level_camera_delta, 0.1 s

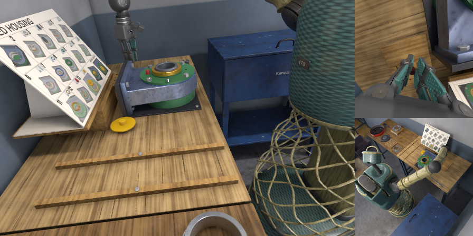R -242 295 976, -1 100 1, -47 0 -88, 12. Base. Camera 1266, -5 55 83, 100 9 0

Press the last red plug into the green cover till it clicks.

R541480471499490499488 B500500500
